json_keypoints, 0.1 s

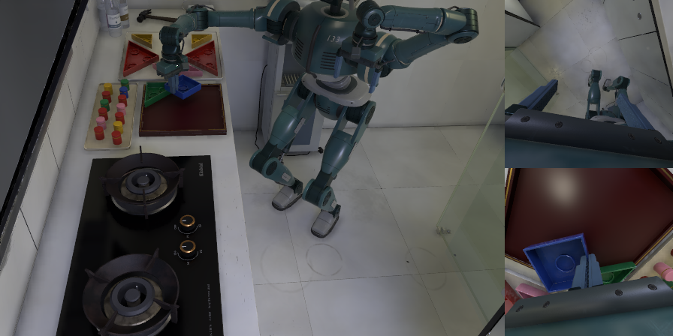R 497 -352 75, 0 0 -100, 100 0 0, 3. L 329 256 294, 0 0 -100, 0 -100 0, 110. Base. Camera 1493 732 1021, -60 -43 -67, -62 78 6
{"right": {"points": [497.2, -352.0, 194.6, 486.0, -352.1, 74.5, 508.7, -352.1, 74.6]}, "left": {"points": [328.7, 255.8, 414.2, 328.6, 190.8, 294.2, 328.6, 320.8, 294.2]}, "base": [0.0, 0.0, 0.000]}

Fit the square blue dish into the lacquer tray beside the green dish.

{"right": {"points": [496.8, -352.1, 192.8, 486.7, -352.2, 72.8, 506.7, -352.2, 72.8]}, "left": {"points": [328.6, 255.9, 414.2, 328.6, 190.9, 294.2, 328.6, 320.9, 294.2]}, "base": [-0.3, 0.0, 0.000]}
